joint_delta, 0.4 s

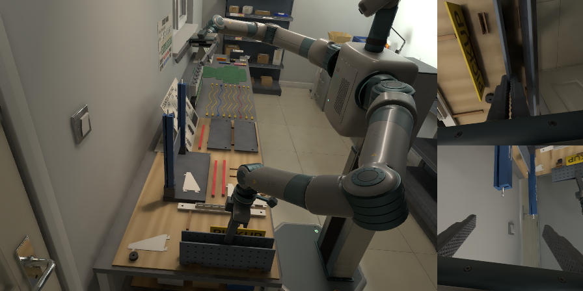R joints 93 59 -84 93 -50 47 145, 714 -220 500, 38 80 -47, -87 48 13, 126. L joints 80 66 -110 117 61 -62 58, 515 395 105, 17 3 -98, 2 100 3, 4. Torso joints 779. Base. Camera 587 1045 861, -2 -85 -53, -100 -2 7

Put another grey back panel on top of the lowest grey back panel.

L548517505528540465485496 B500500500
